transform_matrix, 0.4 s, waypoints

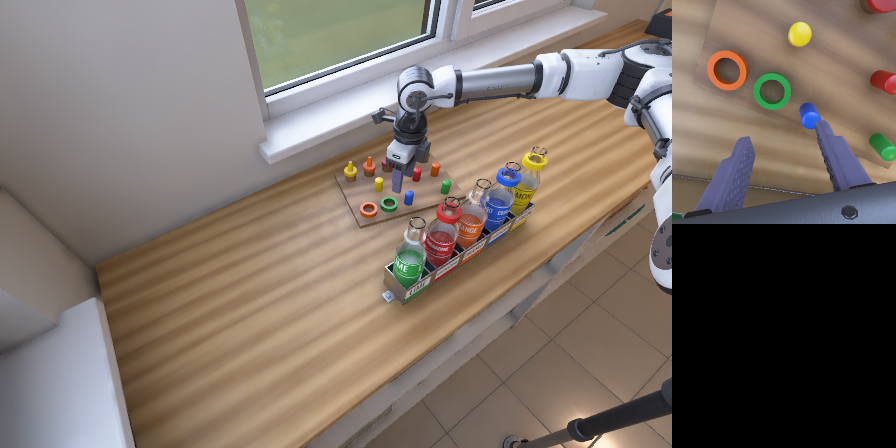R 719 24 110, 0 0 -100, 48 -87 0, 53. Base. Camera 248 426 661, 59 -28 -76, -47 -88 -4
matrix: 0.875 0.485 0.001 0.719 0.485 -0.875 -0.002 0.024 0.000 0.002 -1.000 0.110; gripper: 0.053
base: 0.000 0.000 0.000

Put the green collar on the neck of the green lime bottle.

matrix: 0.866 0.500 0.001 0.731 0.500 -0.866 -0.002 0.041 0.000 0.002 -1.000 0.095
